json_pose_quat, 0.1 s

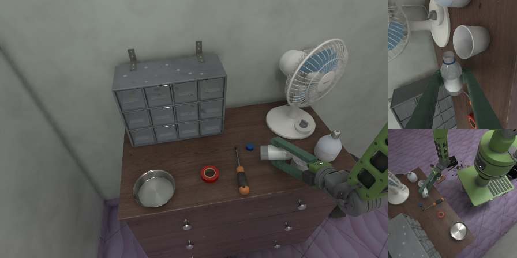R 739 3 79, 79 34 -50, -49 -13 -86, 53. Camera 193 227 742, 70 10 -71, 9 -99 -5
{"arm": {"position": [0.739, 0.003, 0.079], "rotation": [0.428, -0.705, 0.503, -0.258], "gripper": 0.053}}

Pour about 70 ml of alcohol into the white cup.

{"arm": {"position": [0.741, 0.002, 0.081], "rotation": [0.435, -0.690, 0.525, -0.244], "gripper": 0.050}}
